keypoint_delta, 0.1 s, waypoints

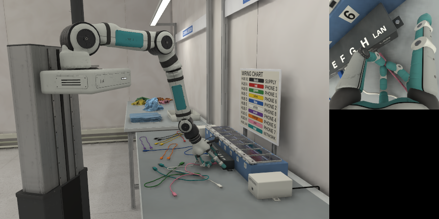R 225 503 1354, 52 85 9, -84 52 -14, 7, tips 0 -10 130, 102 -33 139, 9 8 132, -9 9 132, -99 -32 141. Base. Camera 1366, 0 16 99, 100 3 0

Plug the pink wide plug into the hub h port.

R499501499499499501507495502t500500500i500500500m497499498r502500499l496499497 B500500500
